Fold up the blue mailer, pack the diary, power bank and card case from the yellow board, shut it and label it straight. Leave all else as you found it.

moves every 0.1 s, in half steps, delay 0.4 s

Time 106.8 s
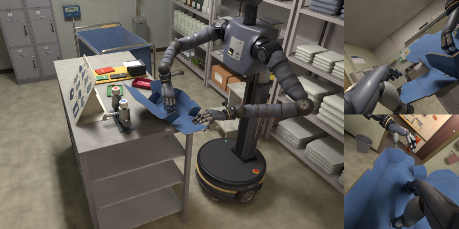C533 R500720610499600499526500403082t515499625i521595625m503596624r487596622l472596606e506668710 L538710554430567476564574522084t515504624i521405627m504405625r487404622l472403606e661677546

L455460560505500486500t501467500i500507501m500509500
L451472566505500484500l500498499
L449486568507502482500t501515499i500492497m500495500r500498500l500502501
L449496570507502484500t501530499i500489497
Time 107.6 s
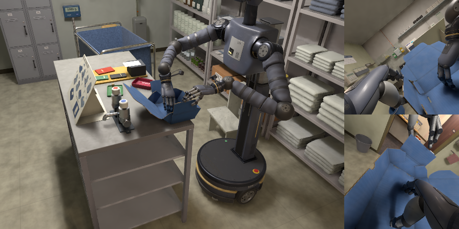C533 R500720610499600499526500403082t515499625i521595625m503596624r487596622l472596606e506668710 L523690576444581481577559526062t514486626i521411628m504409626r487404622l472401605e629688546

L516470457506500490500t508503500
L529460425505498488500t507498501i500500499
L528466419505498486500t504495501
L522470423507500482500t502493501
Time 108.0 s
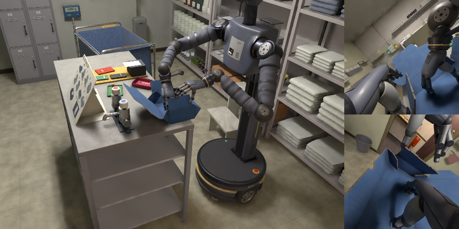C533 R500720610499600499526500403082t515499625i521595625m503596624r487596622l472596606e506668710 L515693590453587484582550527093t510512621i521404627m504404625r487403622l472403606e614693552

L517472431507500480500t500492502
L509474446507500480500t498493502
L504478462507500482500t497495501
L499486480503500488500t498497501
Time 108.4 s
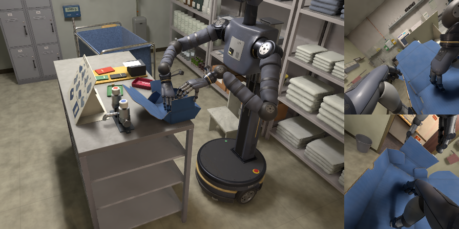C533 R500720610499600499526500403082t515499624i521595625m503596624r487596622l472596606e506668710 L522686575462591487587541529092t518511622i521403625m504404625r487403622l472403606e621682542

hold
hold
hold
hold
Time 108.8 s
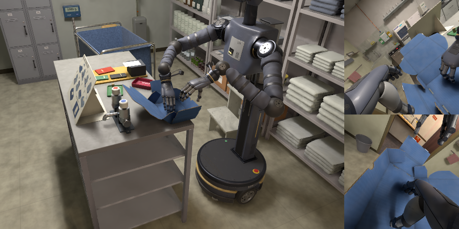C533 R500720610499600499526500403082t515499624i521595625m503596624r487596622l472596606e506668710 L524681565474596492591527531084t516503624i521404625m504404625r487403622l472403606e621675537

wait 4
L492502504500508498500t500493500i500510500m500508500r500508500l500504502
L488504509500516496500t500489500i500513500m500512500r500511500l500507503e498488494
L485504513500526494500t500489500i500513500m500512500r500511500l500508503
L481506515500534492500t499490500i500513500m500512500r500511500l501511502
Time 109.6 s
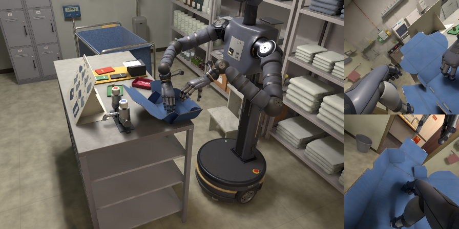C533 R500720610499600499526500403082t515499624i521595625m503596624r487596622l472596606e506668710 L524680565475597492592526530084t515503625i521404625m504404625r487403622l472403606e621675537

L479506517502538492500t499490500i500512500m500512500r500512500l500512500
L477506517502538492500t500491500i500505500m500510500r500511500l500511500
L479504517500536492500t500491500i500505500m500505500r500505500l500508499
L479504517500536494500t500498500r500504500
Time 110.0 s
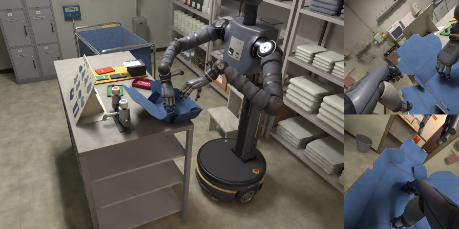C533 R500720610499600499526500403082t515499624i521595625m503596624r487596622l472596606e506668710 L523681567478597494596523517061t516492625i521417625m504416625r487415622l472411609e620672536

L479506515500536494500t501486497i499511498m500505498
L481508513500534494500t500498499i500501500m500501500
L480510511500534496500t501485497i500506499m500504499
L480512507498536498500t500504501i500495501m500498501
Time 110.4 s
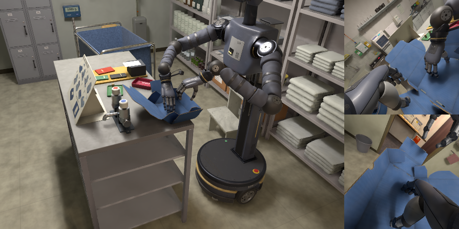C533 R500720610499600499526500403082t515499624i521595625m503596624r487596622l472596606e506668710 L519682571483599500598517490040t515481625i521426625m504427625r487426622l473424609e616671536

L482516503498536498500
L484518501498536500500
L484518497498536502500
L486520493498534504500
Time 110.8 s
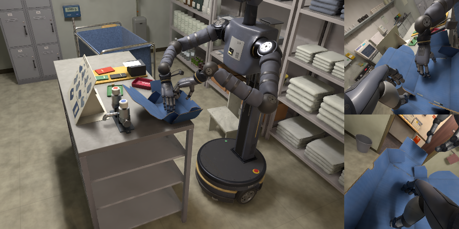C533 R500720610499600499526500403082t515499625i521595625m503596624r487596622l472596606e506668710 L515683574487599504593514465026t516472623i521432625m504430625r488428622l473426609e611670537

L486524491496536506500
L485528489496538508500
L485528489496538508500
L485528489496538506500
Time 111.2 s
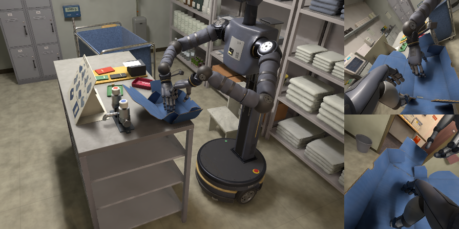C533 R500720610499600499526500403082t515499624i521595625m503596624r487596622l472596606e506668710 L512687574487599505580513441035t515478624i521428625m504428625r487428622l473426609e607671539

L485528489496538506500
L485530489496536506500
L488536491498530506500
L490546492498522504500
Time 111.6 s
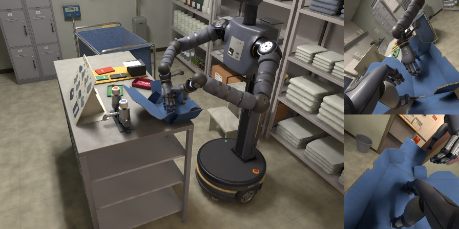C533 R500720610499600499526500403082t515499624i521595625m503596624r487596622l472596606e506668710 L510692572483598507560516421035t515478624i521428625m504428625r487428622l473426609e603673541

L494560494498512502500
L496564498
L498556500
L498542500
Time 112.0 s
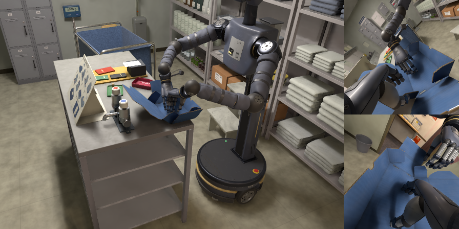C533 R500720610499600499526500403082t515499624i521595625m503596624r487596622l472596606e506668710 L507699570481598510538517409035t515478624i521428625m504428625r487428622l473426609e598674544

L498522498
hold
hold
L498502500t499501500
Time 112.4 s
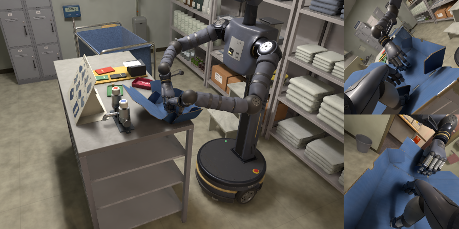C533 R500720610499600499526500403082t515499624i521595625m503596624r487596622l472596606e506668710 L507711570481598510535516408035t515478624i521428625m504428625r487428622l473426609e598678546

Lt500496500i500504500m500504500r500505500l500505500
Lt500495500m500505500r500506500
Li500505500m500505500r500506500l500505500
Lt500496500i500505500m500505500r500506500l500505500
Lt500496500i500505500m500505500r500506500l500505500
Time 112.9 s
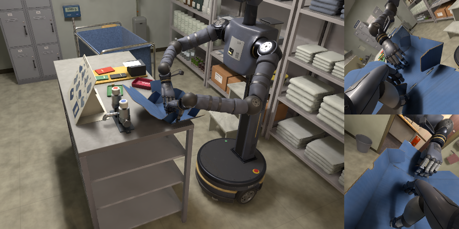C533 R500720610499600499526500403082t515499624i521595625m503596624r487596622l472596606e506668710 L507713570481598510535516408035t515478624i521428625m504428625r487428622l473426609e598679546

Li500505500m500505500r500506500l500505500
Lt500496500i500505500m500505500r500506500l500504500
Lt500496500i500505500m500505500r500506500l500504500
Li500505500m500505500r500506500l500504500
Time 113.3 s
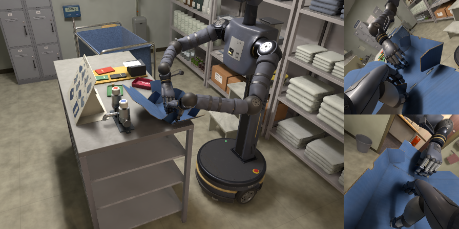C533 R500720610499600499526500403082t515499624i521595625m503596624r487596622l472596606e506668710 L507713570481598510535516408024t515473624i521434625m504434625r487436622l473432609e598679546

Lt499496500i500505500m500505500r500506499l500504500
Lt499496500i500505500m500505500r500505499l500504500
Lt500496500i500505500m500505500l500504500
Lt500501500i500505500m500505500r500501500l500504500
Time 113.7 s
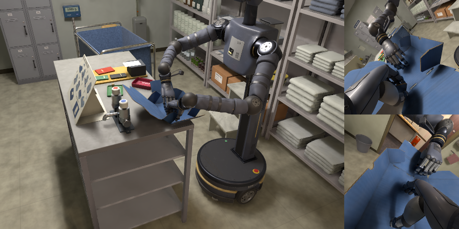C533 R500720610499600499526500403082t515499624i521595625m503596624r487596622l472596606e506668710 L507713570481598510535516408013t516468624i521440625m504441625r487443622l472438609e598679546

Lt501493498i500503499m500502499l500506500
Lt502479492i500509495m500504497r501503499l500505500
Lt504467484i499515492m501507495r501505498
L498502500500498500500t505466483i499515492m501509495r501507497l501502499
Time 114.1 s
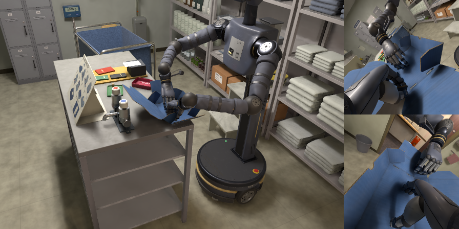C533 R500720610499600499526500403082t515499624i521595625m503596624r487596622l472596606e506668710 L507713570481598510535516408004t515465625i521446626m504447626r487447622l472443609e598678546

L500504506494494502500i499516492m501510495l502503499
L505510514488492507500l502504499
L511520520486490511500i501517492r501507497l502503499
L513528523487492515500l502503499
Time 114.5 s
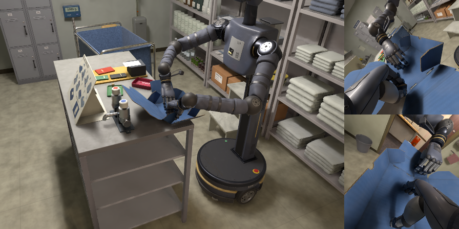C533 R500720610499600499526500403082t515499625i521595625m503596624r487596622l472596606e506668710 L507713570481598510535516408000t515461623i521449624m504448625r487447622l471446610e598679546

L511534522489494515500
R500518506 L507538516492496510500t505469484i501519491l500502500
R500506504502502498500 L502536510496498506500
R502488502502506498500 L500532506498500504500t504471485i501521489r501503499
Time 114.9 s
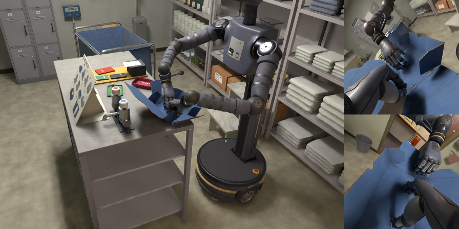C533 R500720610499600499526500403082t515499625i521595625m503597624r487596622l472596606e506668710 L508714573474597500539511408000t515460623i518448624m505448624r487449621l472448609e605681545

R504466500500510500500 L498522504498500502500
R504452498500512500500t500498500 L500514502i498520490l500501500
R502466498500508500500 Li499523488r500501500
Rt500499500 L500514500502500498500
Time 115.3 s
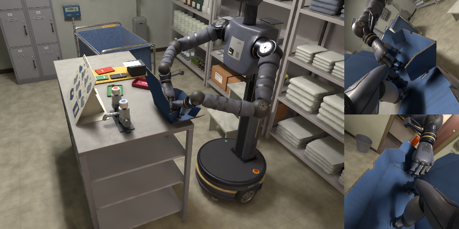C533 R501720611500600500524500403082t515499625i521595625m503597625r487596622l472596606e506668711 L509719576466594494539509408000t517458623i521446626m505449624r488452620l473450609e610684546

L500514500
hold
R500498500t500503500i500495500m500495500r500496500l500496502 Lt501472485m500508496
R504480500500506500500t500511500i500488500m500487500r500488500l500489503
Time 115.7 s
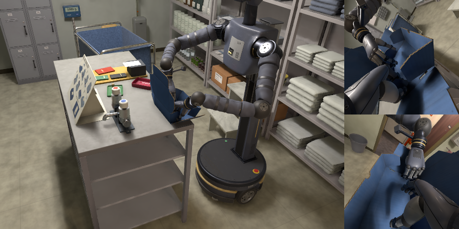C533 R502713610500600500518500402083t515497625i521595625m504596625r487596622l472596606e505665712 L509720577464593493539509409000t517458623i521446625m505449624r488452620l473451609e610684546

R510462502498514500500t500511500i500488500
R522462503490522500500t500510500i500488500m500488500r500488500l500489501
R532474505482528501500t500510500i500488500m500488500r500488500l500488500
R538480504478530501500t500510500i500488500m500488500r500488500l500489500 Lt500472486
